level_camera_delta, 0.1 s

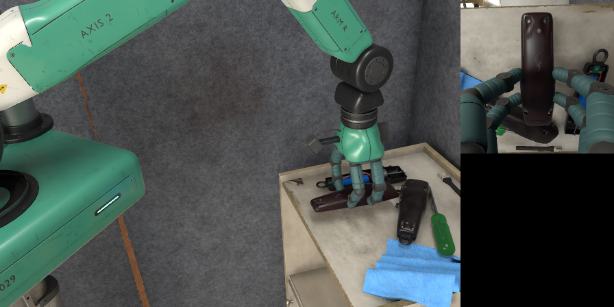R 177 535 698, 0 100 0, -21 0 98, 33, tips 19 -24 145, 18 25 146, -18 27 146, -18 -26 146. Camera 587, -5 52 85, 99 10 0

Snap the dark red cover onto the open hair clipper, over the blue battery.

R518474538500505500485t500528487i500459479m500457478r500541479
